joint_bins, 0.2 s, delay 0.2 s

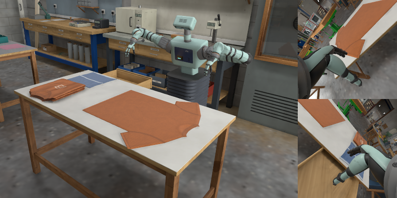R joints 126 125 -99 134 -115 76 -164, 417 -380 1005, 0 0 -100, 100 0 0, 81, tips 13 -10 103, 18 89 104, 3 90 105. L joints -7 90 45 129 113 -96 67, 414 378 1003, 0 0 -100, -100 0 0, 81, tips 13 10 103, 18 -89 104, 3 -90 105. Torso joints 160. Base. Camera 2140 1119 1575, -74 -55 -40, -61 79 3

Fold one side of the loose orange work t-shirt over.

128 129 129 129 128 129 127 255 128 128 128 128 128 128 128 128 128 127 127 130 129 129 127 129 255 128 128 128 128 128 128 128 128 128 128 168 141 128
